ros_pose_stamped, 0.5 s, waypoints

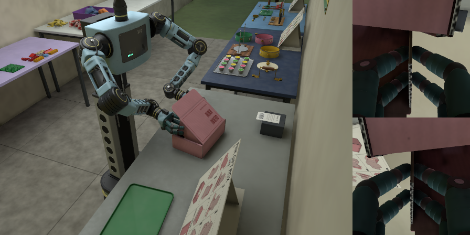R 462 -111 122, 98 -7 -20, 9 99 10, 0, tips 19 -5 131, 19 7 131, -19 7 130, -19 -6 130. L 462 110 124, 98 6 -20, -8 99 -10, 0, tips 19 6 131, 19 -7 131, -19 -7 130, -19 6 130. Base. Camera 1048 -997 919, -47 68 -57, 83 56 -3
right_pose: {position: {x: 0.4617, y: -0.1106, z: 0.1225}, orientation: {x: 0.068, y: 0.773, z: 0.010, w: 0.631}}
right_gripper: {position: 0.0000}
right_thumb: {thumb_x: 0.0187, thumb_y: -0.0052, thumb_z: 0.1308}
right_index: {index_x: 0.0186, index_y: 0.0074, index_z: 0.1306}
right_middle: {middle_x: -0.0186, middle_y: 0.0070, middle_z: 0.1300}
right_ring: {ring_x: -0.0186, ring_y: -0.0057, ring_z: 0.1301}
left_pose: {position: {x: 0.4622, y: 0.1098, z: 0.1238}, orientation: {x: -0.062, y: 0.771, z: -0.015, w: 0.634}}
left_gripper: {position: 0.0000}
left_thumb: {thumb_x: 0.0186, thumb_y: 0.0055, thumb_z: 0.1309}
left_index: {index_x: 0.0186, index_y: -0.0069, index_z: 0.1313}
left_middle: {middle_x: -0.0186, middle_y: -0.0069, middle_z: 0.1303}
left_ring: {ring_x: -0.0186, ring_y: 0.0058, ring_z: 0.1301}
base: {forward: 0.0000, left: 0.0000, turn_left: 0.000}

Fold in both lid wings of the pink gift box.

right_pose: {position: {x: 0.4591, y: -0.1096, z: 0.1192}, orientation: {x: 0.061, y: 0.760, z: 0.010, w: 0.647}}
right_thumb: {thumb_x: 0.0186, thumb_y: 0.0112, thumb_z: 0.1214}
right_index: {index_x: 0.0186, index_y: -0.0154, index_z: 0.1167}
right_middle: {middle_x: -0.0186, middle_y: -0.0154, middle_z: 0.1164}
right_ring: {ring_x: -0.0186, ring_y: 0.0155, ring_z: 0.1170}
left_pose: {position: {x: 0.4600, y: 0.1097, z: 0.1177}, orientation: {x: -0.053, y: 0.762, z: -0.014, w: 0.645}}
left_gripper: {position: 0.0003}
left_thumb: {thumb_x: 0.0186, thumb_y: -0.0118, thumb_z: 0.1216}
left_index: {index_x: 0.0186, index_y: 0.0180, index_z: 0.1162}
left_middle: {middle_x: -0.0186, middle_y: 0.0157, middle_z: 0.1165}
left_ring: {ring_x: -0.0186, ring_y: -0.0153, ring_z: 0.1176}
base: {forward: -0.0001, left: 0.0000, turn_left: 0.000}
